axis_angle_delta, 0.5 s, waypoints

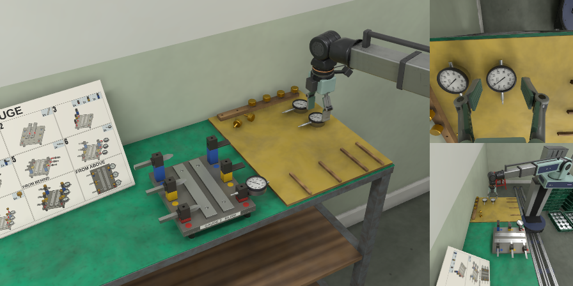R 241 -694 52, 0 0 -100, 0 100 0, 66. Base. Camera 1103 341 926, -35 -72 -60, -89 45 -3

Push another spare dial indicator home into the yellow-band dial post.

position: 0.0 0.0 -2.7
base: 0.0 0.0 0.0
